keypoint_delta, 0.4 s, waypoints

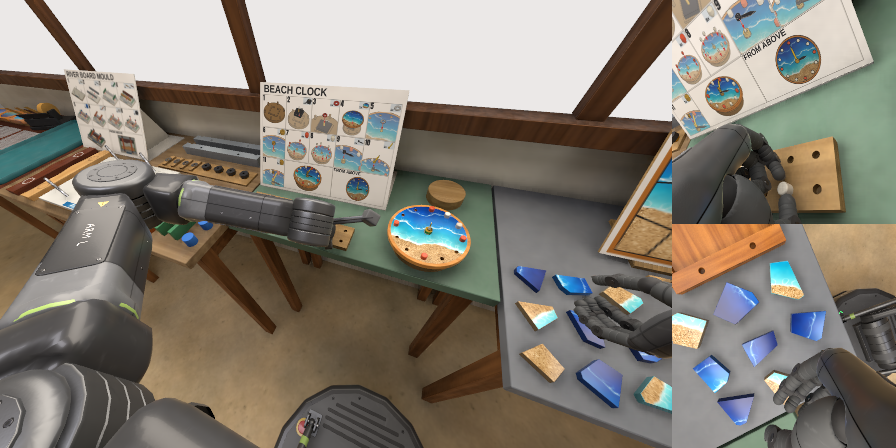R 383 354 147, -6 61 79, 4 79 -61, 20, tips 15 30 125, 21 65 125, 4 65 125, -13 65 121, -27 67 109. L -50 461 357, 0 100 5, 7 5 -100, 7, tips 18 -31 106, 18 -62 108, 6 -44 74, -10 -40 66, -22 -39 59. Base. Camera 1254, -5 75 66, 100 7 0

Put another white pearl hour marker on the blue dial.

R500500500500497503500504498t500500500i500500500m500500500r500500500l500500500 L500500501499500504500500494t499499500i500504500m500500500r500500500l500500500 B500500500
